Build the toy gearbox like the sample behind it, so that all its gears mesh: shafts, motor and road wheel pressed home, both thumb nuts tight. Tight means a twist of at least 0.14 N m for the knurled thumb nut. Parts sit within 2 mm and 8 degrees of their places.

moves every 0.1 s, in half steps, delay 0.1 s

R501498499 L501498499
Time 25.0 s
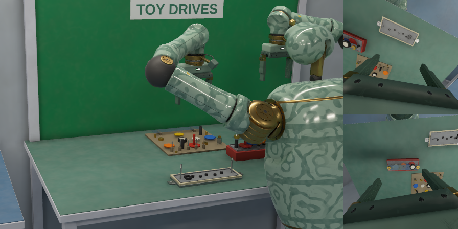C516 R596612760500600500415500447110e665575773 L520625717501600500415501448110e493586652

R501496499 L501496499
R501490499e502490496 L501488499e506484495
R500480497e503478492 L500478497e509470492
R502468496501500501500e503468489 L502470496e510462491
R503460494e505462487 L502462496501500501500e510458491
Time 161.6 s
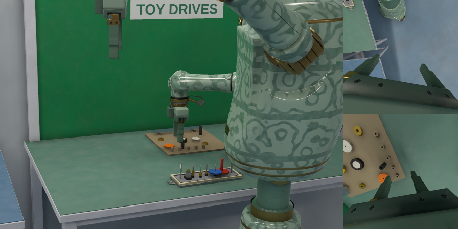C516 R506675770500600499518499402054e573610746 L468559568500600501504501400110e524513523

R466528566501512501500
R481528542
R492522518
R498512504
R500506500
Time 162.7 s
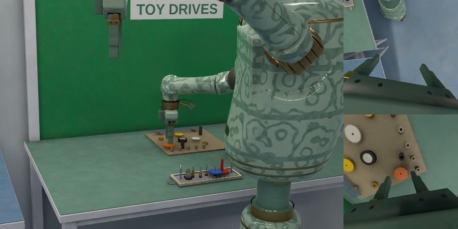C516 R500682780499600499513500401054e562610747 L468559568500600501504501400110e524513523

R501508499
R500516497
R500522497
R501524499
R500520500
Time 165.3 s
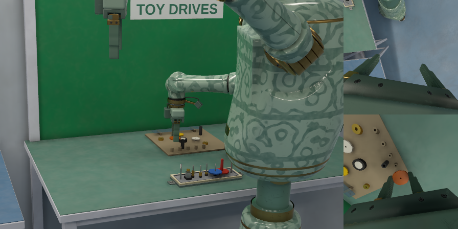C516 R508674763499600500513500401040e580611744 L468559568500600501504501400110e524513523

R544484400e556504476
R544486400e552504474
R543490399e547504471
R544492397e544504468
R544494397e543506464
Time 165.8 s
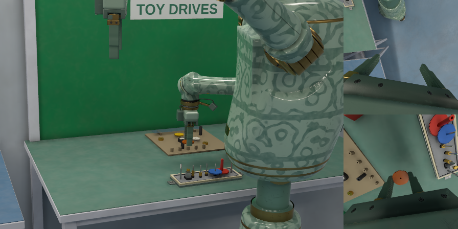C516 R520670736499600500513500401040e594612736 L468559568500600501504501400110e524513523

R543498399e539508459
R541504403e535510455
R538508411e532510455
R530514435
R517520460
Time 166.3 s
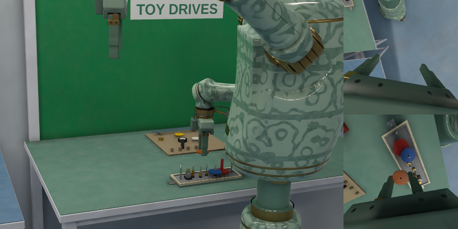C516 R531671711499600500513500401040e603614725 L468559568500600501504501400110e524513523

R508518482
R502510496
R501504501
hold
hold
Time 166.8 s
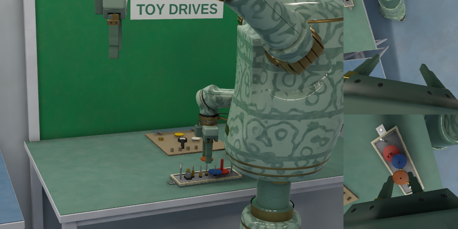C516 R533674708500600499513499401040e604614724 L468559568500600501504501400110e524513523

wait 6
R500502500
R501506499
R501510499
R501512499
R500510500
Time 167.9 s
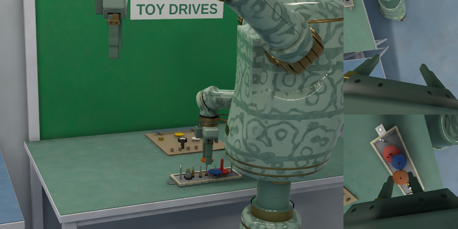C516 R533676708500600499513499401040e604615724 L468559568500600501504501400110e524513523

R500510500
R501510501
R500510500
R500510500
R500512500
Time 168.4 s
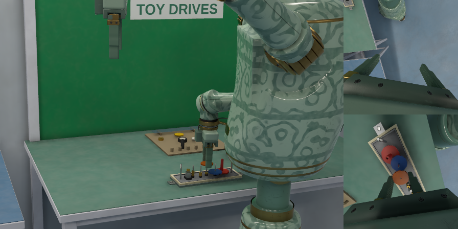C516 R533679708500600499513499401040e603615723 L468559568500600501504501400110e524513523

R500512500
R500510500
R500510500
R500510500
R500510500
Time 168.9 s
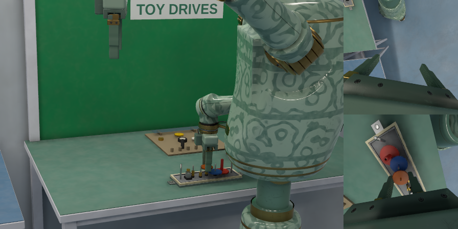C516 R533682708500600499513499401040e603615723 L468559568500600501504501400110e524513523

R500510500
R500508500
hold
hold
hold
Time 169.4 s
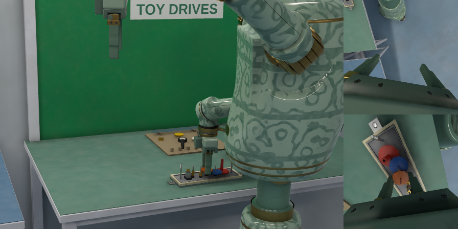C516 R533684708499600499513499401040e603615723 L468559568500600501504501400110e524513523

R500500500500500500510
hold
hold
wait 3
R501486501
R501468504500498500500
